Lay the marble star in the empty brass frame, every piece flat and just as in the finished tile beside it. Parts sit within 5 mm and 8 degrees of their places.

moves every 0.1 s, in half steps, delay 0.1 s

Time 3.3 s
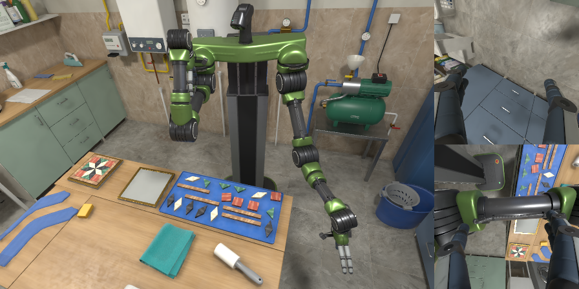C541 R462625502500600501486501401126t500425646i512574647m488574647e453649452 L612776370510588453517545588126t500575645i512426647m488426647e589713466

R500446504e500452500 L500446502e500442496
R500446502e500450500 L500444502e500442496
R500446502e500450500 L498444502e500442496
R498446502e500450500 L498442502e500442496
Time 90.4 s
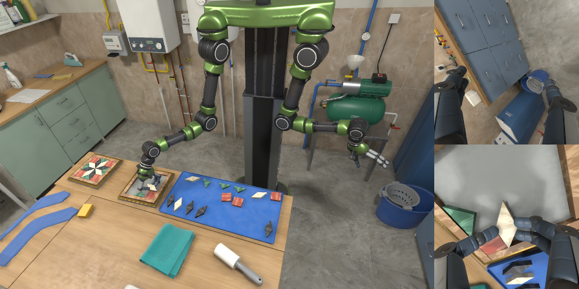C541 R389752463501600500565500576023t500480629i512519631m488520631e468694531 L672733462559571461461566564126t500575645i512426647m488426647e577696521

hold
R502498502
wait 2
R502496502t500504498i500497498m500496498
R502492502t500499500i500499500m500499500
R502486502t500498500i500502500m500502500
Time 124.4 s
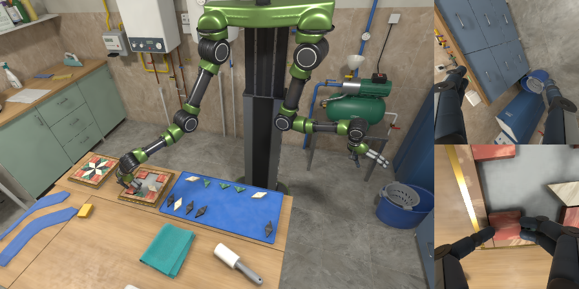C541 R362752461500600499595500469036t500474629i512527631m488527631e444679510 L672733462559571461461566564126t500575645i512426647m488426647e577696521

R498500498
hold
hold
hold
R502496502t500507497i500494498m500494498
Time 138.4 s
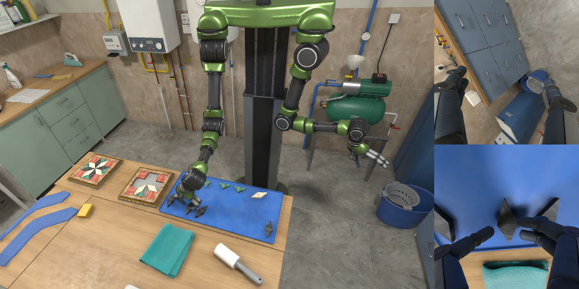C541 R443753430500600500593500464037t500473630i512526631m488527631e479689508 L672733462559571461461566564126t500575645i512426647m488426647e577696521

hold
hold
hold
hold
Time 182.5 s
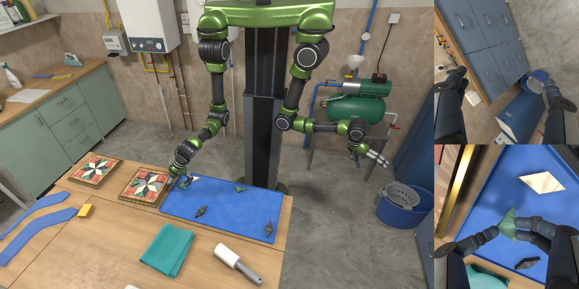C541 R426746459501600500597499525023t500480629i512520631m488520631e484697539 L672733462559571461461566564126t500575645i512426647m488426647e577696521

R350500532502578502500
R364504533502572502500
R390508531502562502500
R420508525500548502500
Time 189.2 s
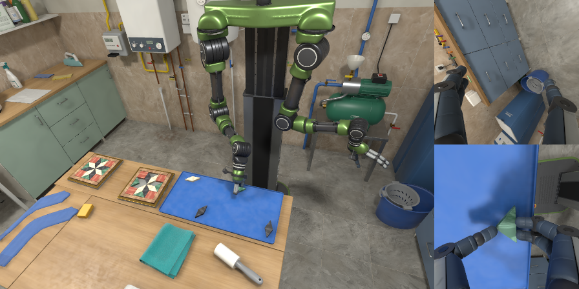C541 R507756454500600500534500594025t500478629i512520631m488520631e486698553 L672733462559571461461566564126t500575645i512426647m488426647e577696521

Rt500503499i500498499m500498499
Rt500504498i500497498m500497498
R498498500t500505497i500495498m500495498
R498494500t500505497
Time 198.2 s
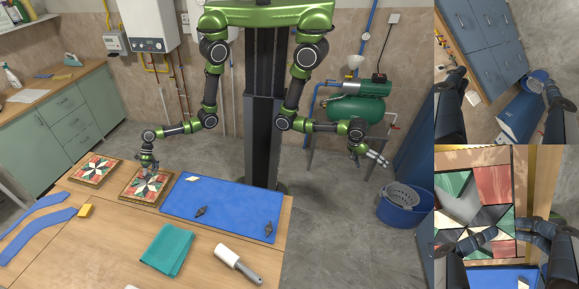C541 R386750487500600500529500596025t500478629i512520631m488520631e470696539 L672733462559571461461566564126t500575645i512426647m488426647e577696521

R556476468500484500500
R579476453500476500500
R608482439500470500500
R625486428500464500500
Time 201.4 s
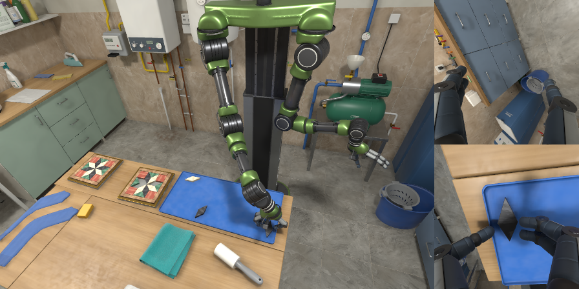C541 R537752396500600500406500535037t500473629i512527631m488527631e502672484 L672733462559571462461566564126t500575645i512426647m488426647e577696521

R498502502
hold
hold
hold
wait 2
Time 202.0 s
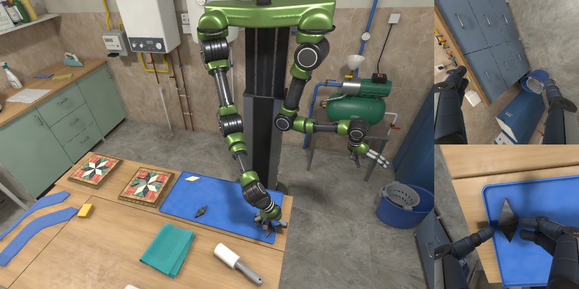C541 R537753396500600500406500535037t500473629i512527631m488527631e502672483 L672733462559571462461566564126t500575645i512426647m488426647e577696521

R496498504
hold
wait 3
R496508502
R496516502
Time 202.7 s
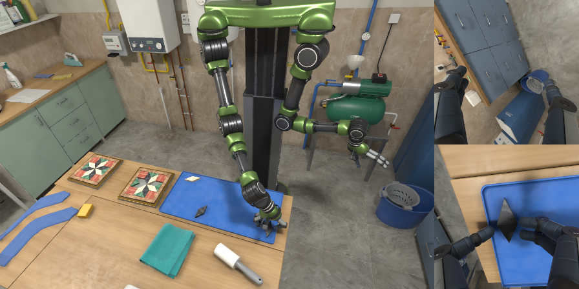C541 R537753396500600500406500535037t500473629i512527631m488527631e502672484 L672733462559571462461566564126t500575645i512426647m488426647e577696521

R496516502500500502500
hold
hold
R498498504
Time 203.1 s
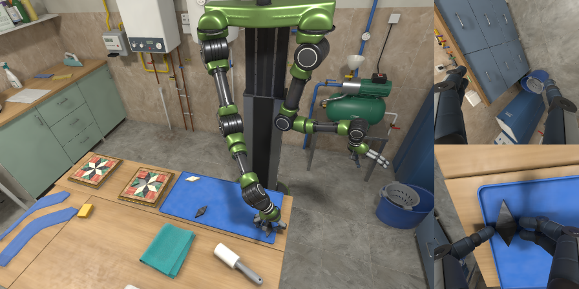C541 R536756396500600500406500535037t500473629i512527631m488527631e502671482 L672733462559571462461566564126t500575645i512426647m488426647e577696521

hold
hold
hold
Rt500505501i500495500m500494500
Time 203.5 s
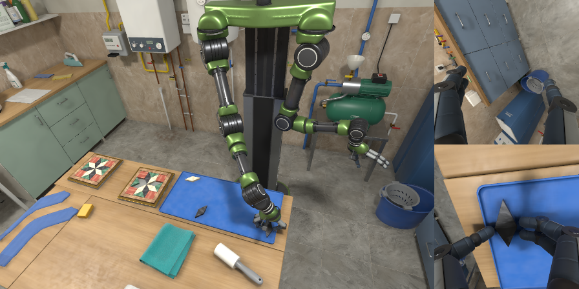C541 R536756396499600500406500535037t500473629i512527631m488527631e502671483 L672733462559571462461566564126t500575645i512426647m488426647e577696521

hold
Rt500505500i500495500
Rt500506500i500495500m500494500
Rt500506500i500495500m500494500
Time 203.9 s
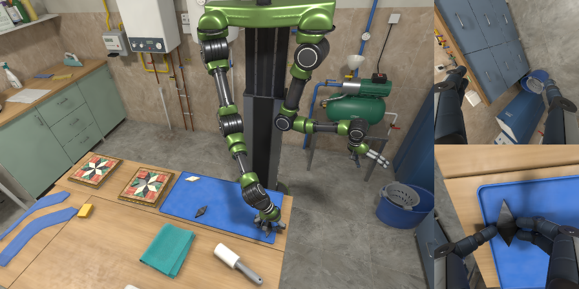C541 R536756396499600500406500535027t500478630i512522631m488521631e502671483 L672734462559571462461566564126t500575645i512426647m488426647e577696521

Rt500501500i500498500m500497500
Rt500502498i500498498m500497498
Rt500505496i500495497m500495497
Rt500508495i500494496m500493496
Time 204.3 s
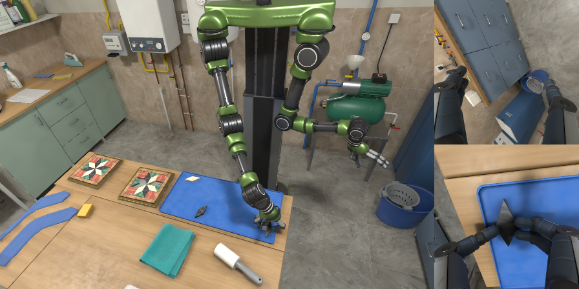C541 R536755397500600500406500535023t500480629i512520631m488520631e502672483 L672733462559571461461566564126t500575645i512426647m488426647e577696521

Ri500494497
R500496502i500493497
R500490502
R498482502
R498470502
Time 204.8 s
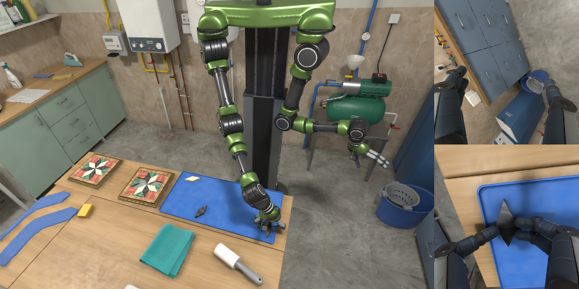C541 R536755396499600500406500535023t500480629i512520631m488520631e502672483 L673733462559571462461566564126t500575645i512426647m488426647e577696521

R492466507
R481466511500502498500
R459468519500506500500
R432468531500512500500
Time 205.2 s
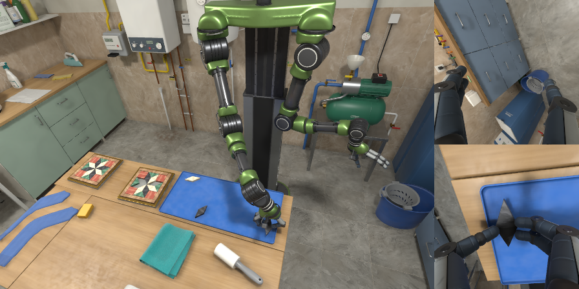C541 R535751397500600500406500535023t500480629i512520631m488520631e501674485 L673734462559571462461566564126t500575645i512426647m488426647e577696521

R407470542500518500500
R381478554500524500500
R364488563500526500500
R356494566500528500500
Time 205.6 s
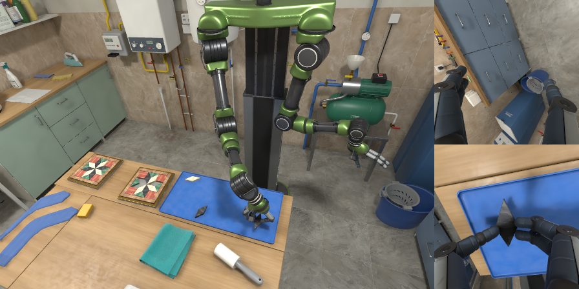C541 R522746402500600500410500543023t500480629i512520631m488520631e495683496 L672734462558571462461566564126t500575645i512426647m488426647e577696521

R354498568500528500500
R354498566500528500500
R354498566500528500500
R354498566502528502500
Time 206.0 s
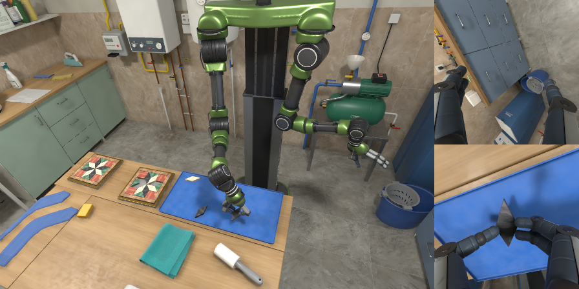C541 R495745414500600499419501558023t500480629i512520631m488520631e485691512 L672733462559571461461566564126t500575645i512426647m488426647e577696521

R354500566502528502500
R354500566502528502500
R354500566500528500500
R354498566500528502500
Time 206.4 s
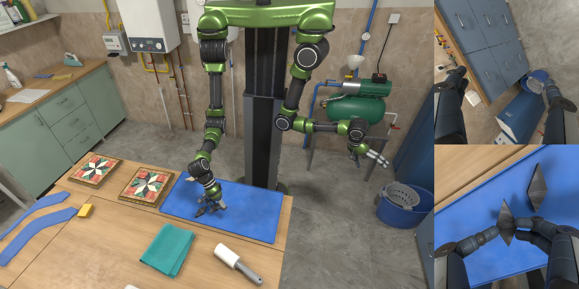C541 R474746423500600500428500569023t500480629i512520631m488520631e482694519 L672733462559571461461566564126t500575645i512426647m488426647e577696521

R356498566500528502500
R356498566500530502500
R356498566500530502500
R354500566500528502500
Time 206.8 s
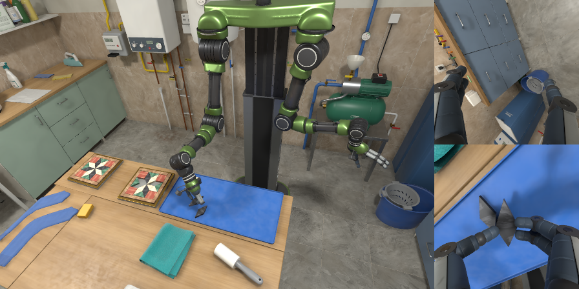C541 R447745435500600500442501581023t500480629i512520631m488520631e477695526 L672733462559571461461566564126t500575645i512426647m488426647e577696521

R354500566500528500500
R354500566502528500500
R354498566502528500500
R354496566502528502500
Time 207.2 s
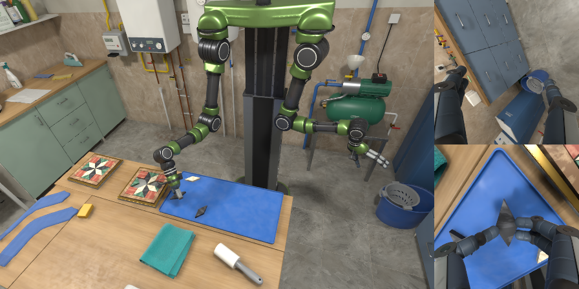C541 R423746445501600500456501590023t500480629i512520631m488520631e470694527 L672733462559571461461566564126t500575645i512426647m488426647e577696521

R356498566500528502500
R356498566500528502500
R356498566500528502500
R354498566500528502500
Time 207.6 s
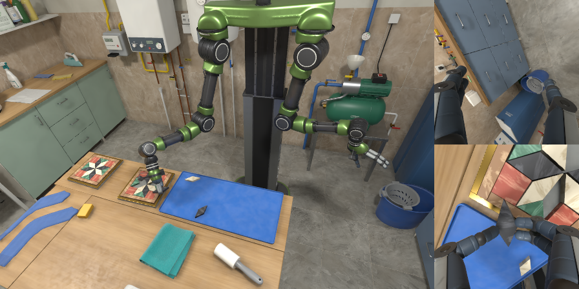C541 R402746454501600500469500595023t500480629i512520631m488520631e463692526 L672733462559571461461566564126t500575645i512426647m488426647e577696521

R362500563500528502500
R375504556500526502500
R399506547500520502500
R424506535500516502500
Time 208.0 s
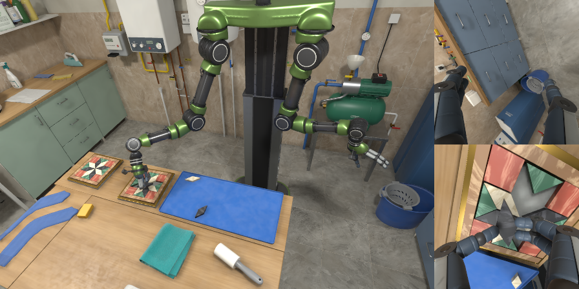C541 R379746464501600500484500599023t500480629i512520631m488520631e451687525 L672733462559571461461566564126t500575645i512426647m488426647e577696521

R451506523
R477510514
R492510507
hold
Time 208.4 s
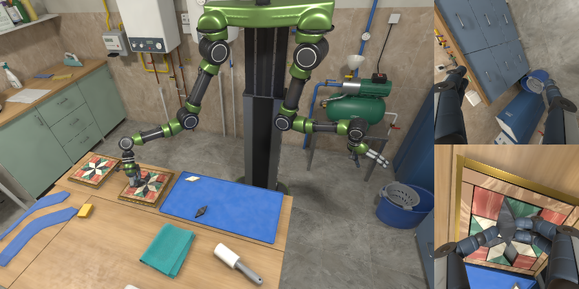C541 R369748469500600500491500600023t500480629i512520631m488520631e444684525 L672733462559571461461566564126t500575645i512426647m488426647e577696521

hold
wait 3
R504496500
R506496500
hold
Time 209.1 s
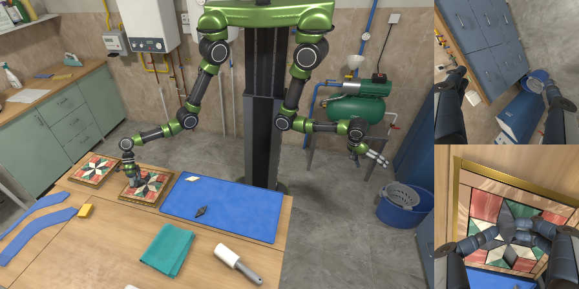C541 R368749469500600500491500600023t500480629i512520631m488520631e444684525 L672733462559571461461566564126t500575645i512426647m488426647e577696521

hold
hold
R504500502
R506500502
R506502502
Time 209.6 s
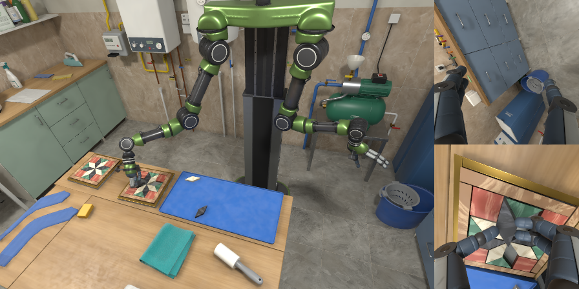C541 R369749469500600500491500600023t500480629i512520631m488520631e444684525 L672733462559571461461566564126t500575645i512426647m488426647e577696521

R504502502
R504506502
R502510502
R502512502
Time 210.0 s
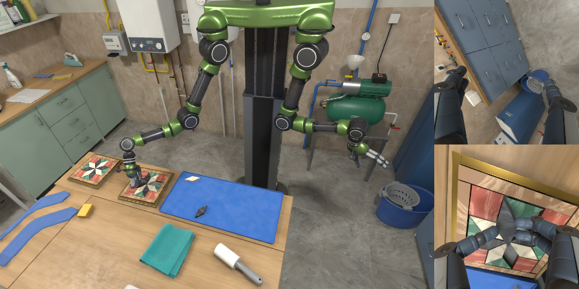C541 R369750469500600500491500600023t500480629i512520631m488520631e445684525 L672733462559571461461566564126t500575645i512426647m488426647e577696521

R500512502
R500510502
hold
hold
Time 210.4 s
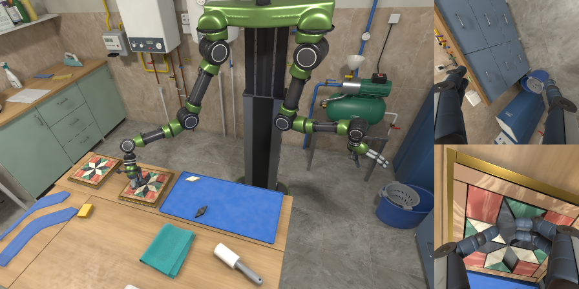C541 R369752469500600500491500600023t500480629i512520631m488520631e444684525 L672733462559571461461566564126t500575645i512426647m488426647e577696521

hold
R500496502t500506498i500495498m500494497
R502492502t500502499i500498499m500498499
R502486502t500499500i500501500m500501500
R504480500t500498500i500503500m500503500
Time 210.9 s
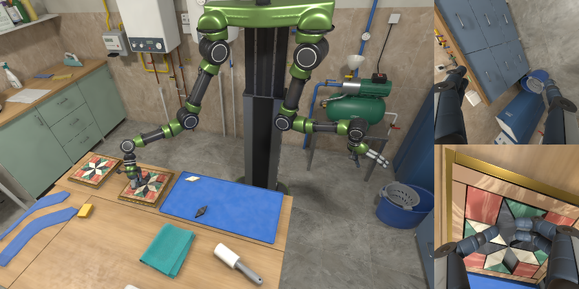C541 R369752469500600500491500600023t500480629i512520631m488519631e444684525 L672733462559571461461566564126t500575645i512426647m488426647e577696521

R514476495500498500500t500496500i500504500m500504500
R529478488500494500500t500494500i500506500m500507500
R554476474500486500500t500495500i500504500
R578476463500480500500
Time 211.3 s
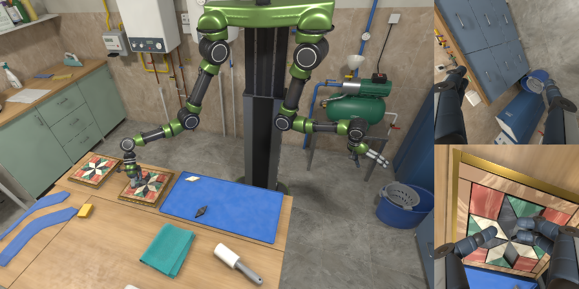C541 R372749468500600500489500599032t500475629i512525631m488525631e447686525 L672733462559571461461566564126t500575645i512426647m488426647e577696521

R603480447500474500500
R622486440500472498500t500499500m500500499
R636492433500468498500
R640496431500468500500
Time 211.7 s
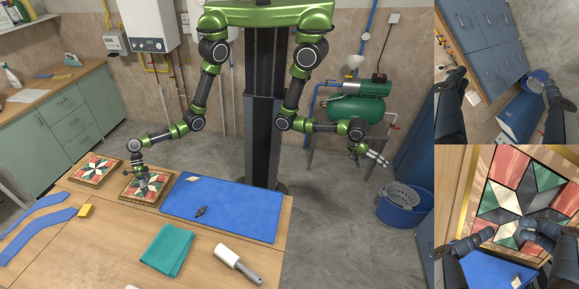C541 R385746461500600500477500597036t500473629i512526631m488527631e454689525 L672733462559571461461566564126t500575645i512426647m488426647e577696521

R640498431500466500500
R638498433500466500500
R638498433500466498500
R638498433500466498500
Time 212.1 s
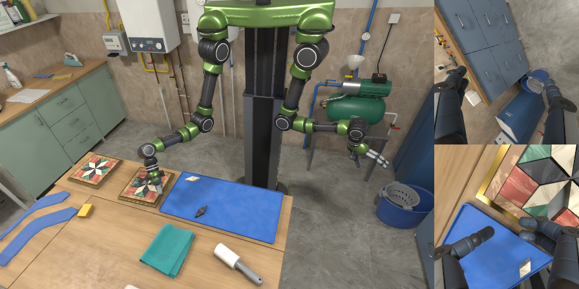C541 R411745448499600500457499590037t500473629i512526631m488526630e466692524 L672733462559571462461566564126t500575645i512426647m488426647e577696521

R640500431500466498500
R638500431498466498500
R640502431498466498500
R636504433500468498500
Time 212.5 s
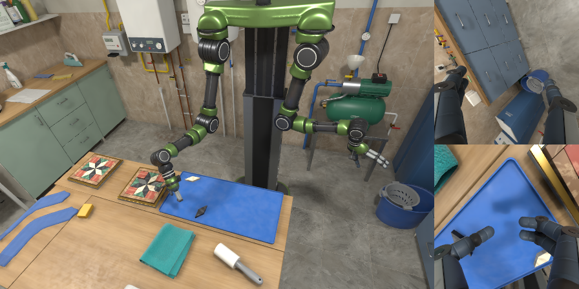C541 R433746436500600500440500580037t500473629i512526631m488526630e472693521 L672733462559571462461566564126t500575645i512426647m488426647e577696521

R624514440500470500500
R607524449500474500500
R580528461498480500500
R556526474498486498500
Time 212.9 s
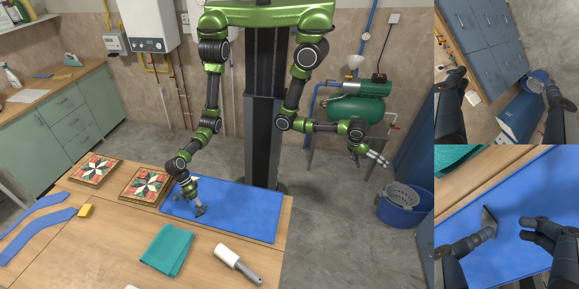C541 R451748427499600501429499570037t500473629i512526631m488526630e475692518 L672733462559571462461566564126t500575645i512426647m488426647e577696521

R531522486
R514520495
hold
hold
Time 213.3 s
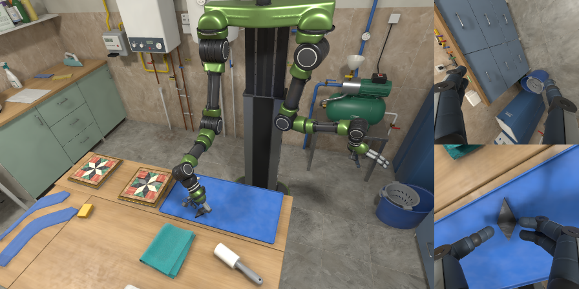C541 R459752423500600500425500566037t500473629i512526631m488526630e476692516 L672733462559571461461566564126t500575645i512426647m488426647e577696521

hold
R500500502
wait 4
R498500502
hold
hold
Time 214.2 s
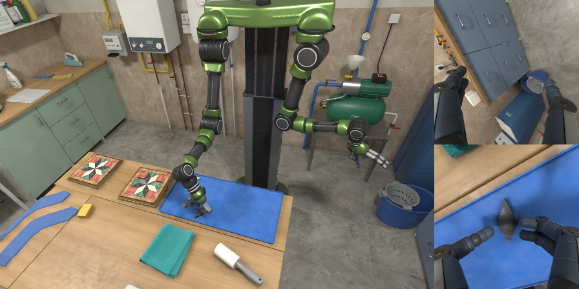C541 R459753423500600500425500566037t500473629i512526631m488526630e476692516 L672733462559571461461566564126t500575645i512426647m488426647e577696521

hold
R498508502
R498516502
R498516502
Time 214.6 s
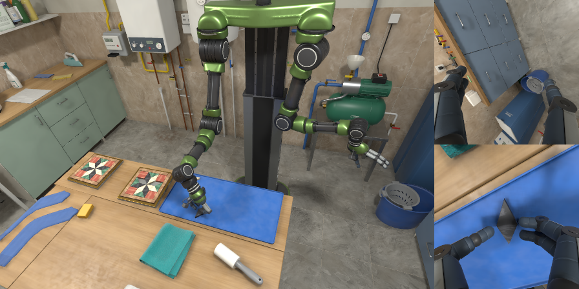C541 R458754423500600500425500566037t500473629i512526631m488526630e476692515 L672733462559571461461566564126t500575645i512426647m488426647e577696521

hold
hold
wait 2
Rt500505500i500495499m500495500
hold
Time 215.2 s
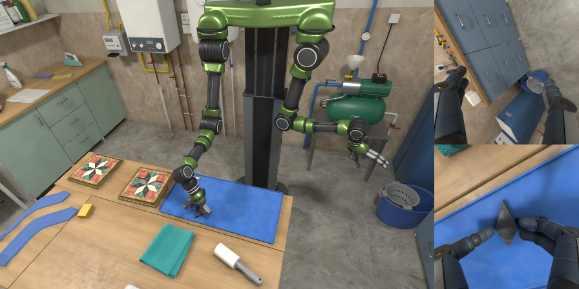C541 R458756423500600500425500566037t500473629i512526631m488526630e476692515 L672733462559571461461566564126t500575645i512426647m488426647e577696521

Ri500495500
Rt500505500i500495500m500495500
Rt500505500i500496500m500495500
Ri500495500
